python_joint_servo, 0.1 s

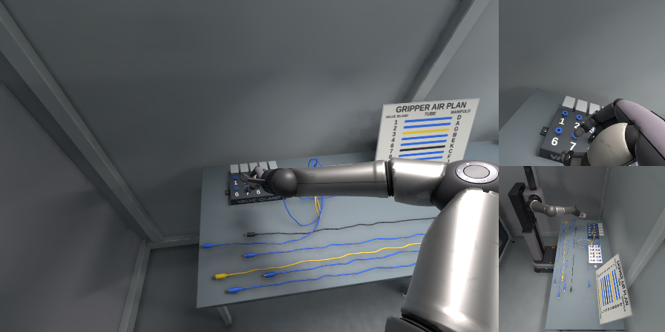R joints 114 45 49 115 44 35 -56, 535 -45 168, 10 53 -84, 97 -23 -2, 11, tips 13 23 104, 13 56 106, 5 37 62, -8 34 55. Torso joints 823. Base. Camera 130 -7 677, 69 -8 -72, -11 -99 0
arm.servo_j([1.995, 0.790, 0.853, 2.002, 0.768, 0.604, -0.985])
arm.gripper.move(0.011)
arm.move_thumb(0.013, 0.023, 0.104)
arm.move_index(0.013, 0.056, 0.106)
arm.move_middle(0.005, 0.037, 0.062)
arm.move_ring(-0.008, 0.034, 0.055)
torso.move(0.823)
base.move(0.000, 0.000, 0.000)

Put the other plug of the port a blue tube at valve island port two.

arm.servo_j([1.996, 0.795, 0.851, 2.004, 0.767, 0.601, -0.987])
base.move(0.000, 0.031, 0.000)
